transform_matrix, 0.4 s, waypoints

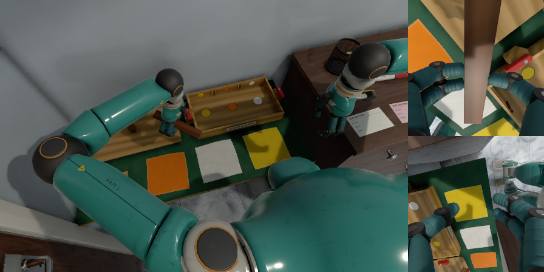R 290 -173 218, 0 0 -100, -98 17 0, 45, tips 0 -32 145, 12 31 146, -12 31 146. L 471 236 117, 11 5 -99, 76 -65 5, 28, tips 0 23 129, 12 -21 130, -12 -21 131. Base. Camera 20 238 814, 47 -11 -87, -27 -96 -3
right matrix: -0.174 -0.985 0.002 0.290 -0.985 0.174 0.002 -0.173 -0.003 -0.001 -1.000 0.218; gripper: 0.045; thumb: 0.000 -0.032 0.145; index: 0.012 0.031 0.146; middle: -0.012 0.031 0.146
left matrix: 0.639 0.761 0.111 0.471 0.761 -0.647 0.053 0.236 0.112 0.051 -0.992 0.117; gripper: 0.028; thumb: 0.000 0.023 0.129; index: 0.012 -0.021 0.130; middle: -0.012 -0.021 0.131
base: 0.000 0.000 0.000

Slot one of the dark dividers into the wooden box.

right matrix: -0.174 -0.985 0.003 0.290 -0.985 0.174 0.003 -0.173 -0.003 -0.002 -1.000 0.219; gripper: 0.046; index: 0.012 0.031 0.147; middle: -0.012 0.031 0.147
left matrix: 0.898 0.397 0.190 0.525 0.396 -0.917 0.045 0.119 0.192 0.035 -0.981 0.117; gripper: 0.013; thumb: 0.000 0.021 0.128; index: 0.012 -0.019 0.129; middle: -0.012 -0.017 0.129
